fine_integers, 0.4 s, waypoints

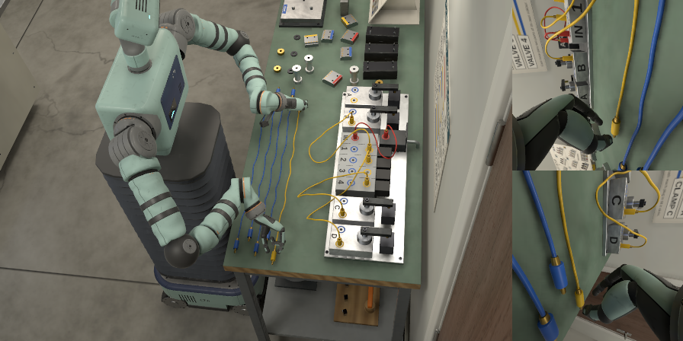R 390 -315 34, 0 -70 -71, 100 0 0, 11, tips 13 23 105, 13 56 105, 5 37 62. L 394 262 34, 1 71 -70, -100 1 0, 11, tips 13 -23 104, 13 -56 105, 5 -37 62. Base. Camera 687 -1132 1615, -20 56 -80, 98 16 -13
39022,-31460,3369,17628,17609,-7242,1050,1279,2306,10471,1309,5578,10533,537,3655,6242,39444,26203,3395,-17473,17647,7250,1101,1275,-2264,10438,1286,-5567,10512,532,-3684,6205,0,0,0

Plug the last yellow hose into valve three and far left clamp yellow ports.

38974,-31550,1339,17489,17718,-7183,955,1277,2507,10471,1306,5422,10531,533,3668,6229,39419,26163,1276,-17451,17734,7154,1079,1276,-2411,10439,1282,-5461,10510,524,-3705,6166,-5,-1,0
